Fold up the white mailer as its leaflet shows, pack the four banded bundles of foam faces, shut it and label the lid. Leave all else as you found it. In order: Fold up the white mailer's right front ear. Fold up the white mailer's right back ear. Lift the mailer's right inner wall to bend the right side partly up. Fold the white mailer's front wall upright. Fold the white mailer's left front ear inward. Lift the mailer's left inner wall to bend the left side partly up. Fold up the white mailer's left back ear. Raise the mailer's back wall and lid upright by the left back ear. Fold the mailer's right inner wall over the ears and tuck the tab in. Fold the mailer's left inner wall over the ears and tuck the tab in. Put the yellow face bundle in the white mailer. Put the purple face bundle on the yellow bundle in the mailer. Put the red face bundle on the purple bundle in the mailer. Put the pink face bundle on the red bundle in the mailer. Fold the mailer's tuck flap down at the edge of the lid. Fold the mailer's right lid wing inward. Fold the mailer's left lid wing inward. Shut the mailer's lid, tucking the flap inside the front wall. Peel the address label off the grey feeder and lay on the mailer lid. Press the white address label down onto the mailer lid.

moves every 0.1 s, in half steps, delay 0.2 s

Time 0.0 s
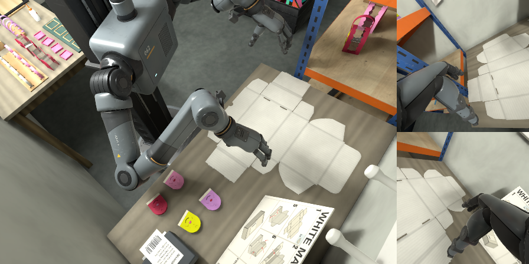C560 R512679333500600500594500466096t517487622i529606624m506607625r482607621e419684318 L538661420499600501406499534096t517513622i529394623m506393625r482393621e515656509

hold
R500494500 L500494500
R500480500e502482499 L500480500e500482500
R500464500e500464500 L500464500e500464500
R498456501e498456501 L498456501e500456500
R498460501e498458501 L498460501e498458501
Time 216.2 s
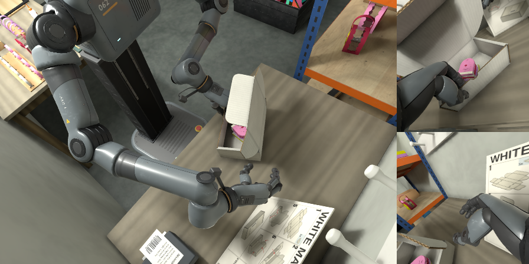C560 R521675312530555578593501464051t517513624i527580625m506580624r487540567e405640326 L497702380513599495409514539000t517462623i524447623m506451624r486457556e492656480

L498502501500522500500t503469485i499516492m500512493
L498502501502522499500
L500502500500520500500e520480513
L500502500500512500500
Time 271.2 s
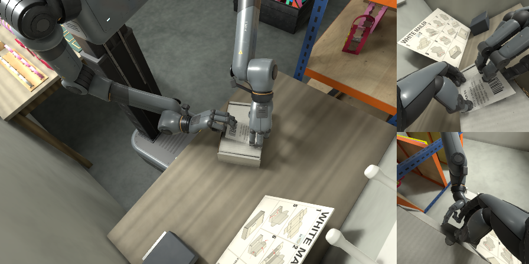C560 R500686358588544481543410491029t516521623i525567624m506567624r487540566e373651394 L522693352500600499505501600049t517486624i527420625m506421624r487460566e518593449

R471498506t501504500 Lt500501500
R448498511 Lm500495501
R435504513501500502500
R442528506503500505500t499501500
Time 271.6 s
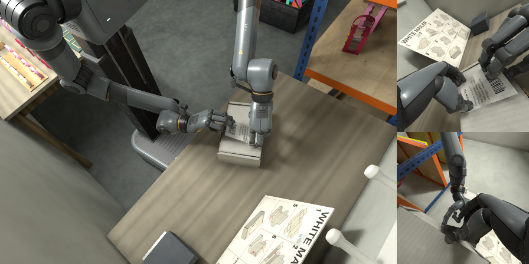C560 R497686359588544481543410491026t517524623i525567624m506567624r487540567e370650395 L522693352500600499505501600050t517487624i527420625m506420625r487460566e518593449

R456552497503500508500 Lt500501499
R465566489502502511500
R471566488503502512500 Lm500497501
R491554489 Lm500497501
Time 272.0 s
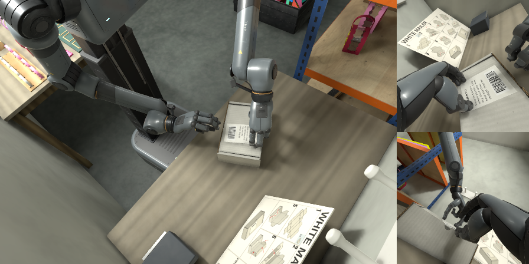C560 R485691360586547482546412490024t517526623i525567624m506567624r487540567e361647397 L522693352500600499505501600051t517487624i527420625m506419625r487460566e518593449

R510538489500500504500 Lt500499501
R521524492
R520514494 Lm500498501
R512504497501500502500 Lt500499500
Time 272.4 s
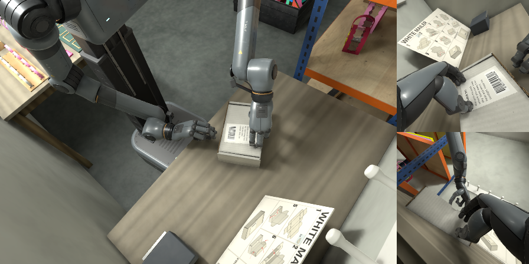C560 R482703358583552481551415489024t516526623i525567624m506567624r487540567e364649394 L522693352500600499505501600052t517487623i527420625m506419625r487460566e518593449

hold
R502500499
Lm500499501
L499508506
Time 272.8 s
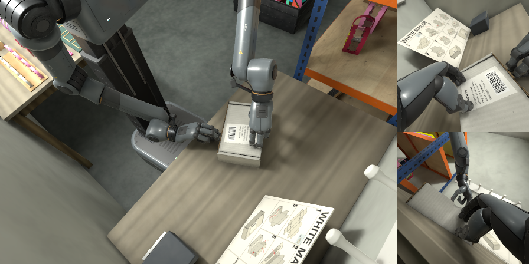C560 R485704357583553482552415488024t516526623i525567624m506567624r487540567e366649393 L522693352500600499505501600051t517487624i527420625m506419625r487460566e518593449

L488508507
L473510510
R500500500 L455510514m500500501
L442510517
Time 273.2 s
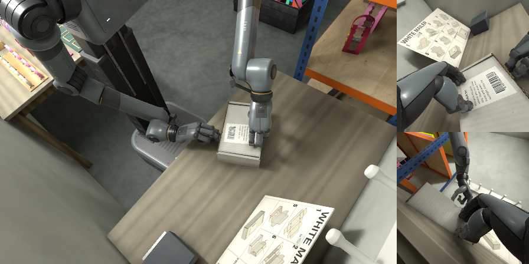C560 R485705357583553482552415488024t516526623i525567624m506566624r487540567e366649393 L521693352500600499505501600051t517487624i527420625m506418625r487460566e518594450

Rt500500501m500501501 L441508518503500501500m500502501
Rm500502501 L443508519m500503500
L451508516m500504500
L464508513m500506499
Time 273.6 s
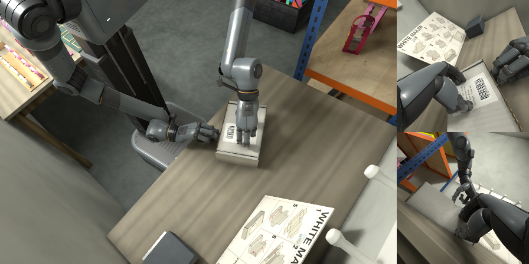C560 R485705357583553482552415488024t516526623i525567624m506566624r487540567e366649393 L510693355501600499505501600052t517487624i527420625m506416626r487460566e518600456

L474506511m500507499
L482506509
L491506508m500508499
Rm500502500 Lm500508499
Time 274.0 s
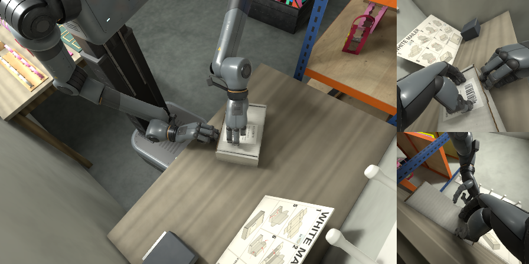C560 R485705357583553482552415488024t516526624i525567624m506566625r487540567e366649393 L503694356500600499505501600052t517486624i527420625m506416625r487460566e517604459

Lm500508499
Rm500503500 Lm500508499
Rm500503501 L499504506
L497504507
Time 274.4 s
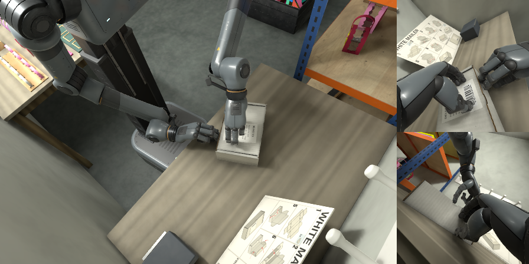C560 R485705357583553482552415488024t516526624i525567624m506566624r487540567e366649393 L503694356500600500505500600051t517486624i527420625m506418625r487460566e517605460

L493508507m500507499
L489510509m500506499
L485510510
L485508510
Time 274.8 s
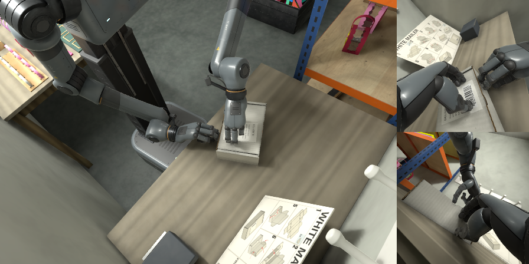C560 R485705357583553482552415488024t516526624i525567624m506567624r487540567e366649393 L502694357500600500505500600050t516487624i527420625m506421624r487460566e517605460

hold
L495508508t502500500m500505499
hold
hold
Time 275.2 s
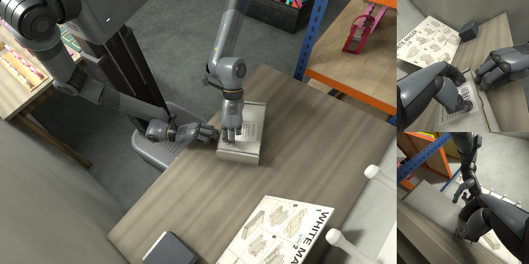C560 R484705357583553482552415488024t516526624i525567624m506567624r487540567e366649393 L500694357500600500505500600050t516486624i527420625m506421624r487460566e517606460

R478494502 L497486507
R454488498 L497460511501498502500
R445476468m500500501 L503438524500494500500m500499501e520462532
R450464435m500499500 L509436544500488500500t499500500m500496501e520462554
R457462416m500498499 L517452565500480500500m500495501e512478575
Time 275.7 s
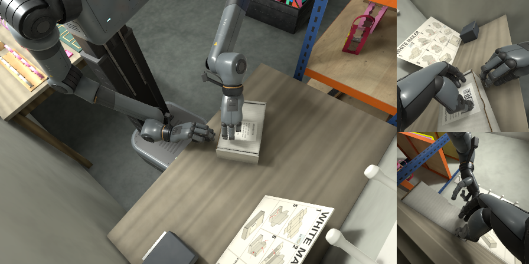C560 R478703356583553482552415488025t516526624i525567624m506569625r487540567e362648394 L500689359500600500504500600047t518486624i527420625m506425624r487460566e518604462

R464462409 L520474582500476500500e502494591
R467462410 L522484588500476500500e496496595
R466460413 L521486590500474500500e490492594
R470468426 L520486589500474500500
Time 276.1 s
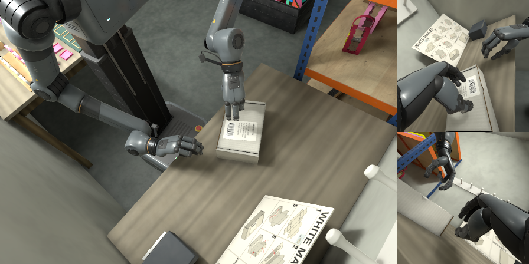C560 R470695338583553482552415488024t516526624i525567624m506567624r487540567e353645386 L503680373500600500489500599050t517486624i527420625m506420625r487460566e521599477

R477476444 L518486585501476502500
R484484460 L517488572501480502500
R490488473 L513492555502484499500
L510496539502488499500
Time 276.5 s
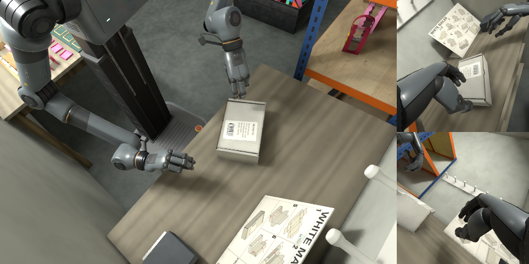C560 R464688324583553482552415488024t516526624i525567624m506567624r487540567e348642376 L507676392500600500471500596050t517486624i527420625m506420625r487460566e517597497

L506496525
R500502500 L503498512500498500500
hold
R500500500
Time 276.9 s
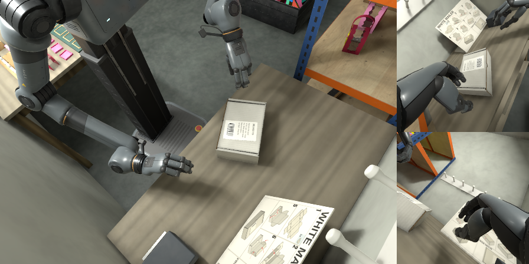C560 R463687321583553482552415488024t516526624i525567624m506567624r487540567e347641374 L509675400500600500464500593050t517486624i527420625m506420625r487460566e515594505

hold
hold
hold
hold
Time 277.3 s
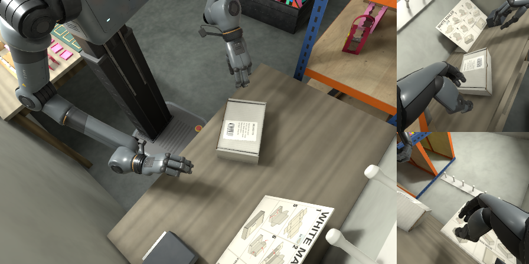C560 R463687321583553482552415488024t516526624i525567624m506567624r487540567e347641374 L509675400500600500464500593050t517486624i527420625m506420625r487460566e514594506

hold
hold
hold
hold
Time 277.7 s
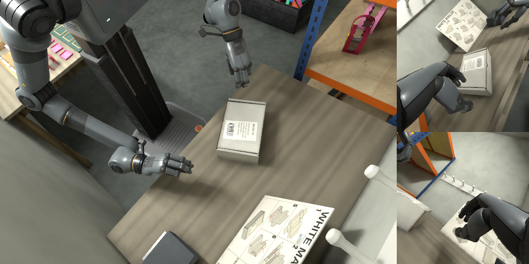C560 R463687321583553482552415488024t516526624i525567624m506567624r487540567e347641374 L509675400500600500464500593050t517486624i527420625m506420625r487460566e514594506

done
